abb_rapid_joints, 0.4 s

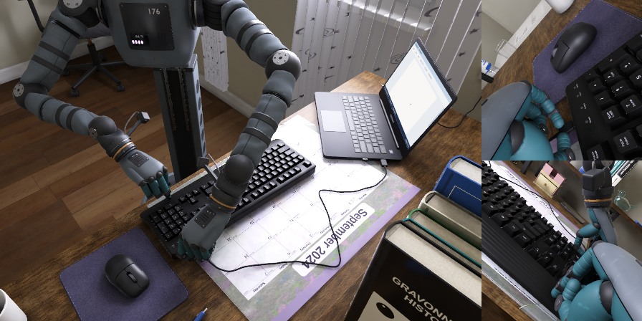R joints 45 31 -73 104 -143 33 -162, 430 69 31, 19 31 -93, 51 78 36, 0, tips 21 44 80, 17 48 125, 6 43 74, -10 40 66, -22 39 60. L joints 79 40 -106 66 110 -23 -35, 584 173 12, 16 0 -99, -70 70 -11, 1, tips 18 -35 106, 18 -57 108, 7 -45 63, -10 -43 56, -22 -42 51. Torso joints 661. Camera 1006 296 725, -71 -5 -70, -6 100 -1
T_ROB_R: MoveAbsJ [45.4,30.9,-73.2,103.6,-142.9,33.5,-161.9], vmax, fine, tool0;
T_ROB_R: g_MoveTo 0.0;
T_ROB_R: Set_thumb [21.3,44.0,80.3];
T_ROB_R: Set_index [17.1,48.1,124.6];
T_ROB_R: Set_middle [5.9,43.2,74.1];
T_ROB_R: Set_ring [-10.1,40.0,66.3];
T_ROB_R: Set_little [-22.4,38.6,59.8];
T_ROB_L: MoveAbsJ [78.5,40.0,-106.0,65.9,110.5,-23.0,-34.9], vmax, fine, tool0;
T_ROB_L: g_MoveTo 1.4;
T_ROB_L: Set_thumb [18.4,-34.6,106.4];
T_ROB_L: Set_index [18.4,-57.2,108.0];
T_ROB_L: Set_middle [6.6,-44.9,63.0];
T_ROB_L: Set_ring [-9.7,-42.5,55.9];
T_ROB_L: Set_little [-22.0,-41.8,51.2];
Set_torso [661.0];

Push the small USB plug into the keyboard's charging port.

T_ROB_R: MoveAbsJ [44.9,30.2,-73.8,101.9,-143.4,33.5,-162.1], vmax, fine, tool0;
T_ROB_R: Set_thumb [21.4,44.6,80.5];
T_ROB_R: Set_index [15.1,63.3,127.6];
T_ROB_R: Set_middle [5.9,43.2,74.0];
T_ROB_R: Set_ring [-10.1,40.2,66.4];
T_ROB_R: Set_little [-22.3,38.7,60.0];
T_ROB_L: MoveAbsJ [78.6,39.8,-105.9,65.6,110.5,-23.3,-34.9], vmax, fine, tool0;
T_ROB_L: g_MoveTo 0.0;
T_ROB_L: Set_thumb [20.2,-52.6,95.3];
T_ROB_L: Set_index [22.4,-40.2,96.1];
T_ROB_L: Set_middle [6.6,-44.2,62.9];
T_ROB_L: Set_ring [-9.9,-42.0,56.3];
T_ROB_L: Set_little [-21.7,-41.8,51.2];
